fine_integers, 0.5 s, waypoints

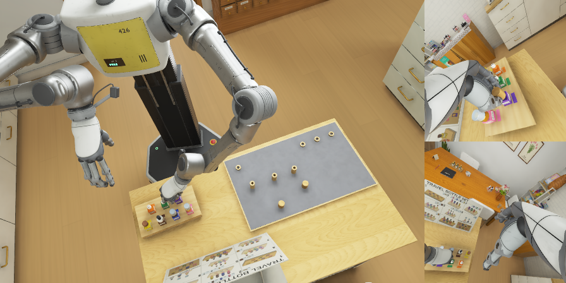R 562 11 548, 0 0 -100, 100 0 0, 104, tips 9 -10 133, 25 112 135, 7 113 135, -11 113 131. L 504 83 98, 1 0 -100, -42 91 0, 16, tips 16 -34 134, 26 -67 136, 7 -64 135, -11 -45 62. Base. Camera 951 365 1253, -51 -9 -86, 5 99 -13
56208,1106,54764,22209,22217,-36,10370,876,-996,13307,2490,11223,13492,653,11267,13535,-1139,11307,13135,50429,8332,9751,-6795,30582,33,1556,1584,-3379,13362,2601,-6733,13552,685,-6377,13458,-1065,-4481,6228,0,0,0

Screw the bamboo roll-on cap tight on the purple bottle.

56230,1091,54765,22214,22220,-50,10370,876,-993,13308,2491,11222,13493,655,11266,13535,-1140,11305,13136,50358,8541,9611,10912,29517,-1,91,1683,-4880,12879,2401,-5633,13252,665,-5946,13286,-1065,-4581,6028,3,-7,2
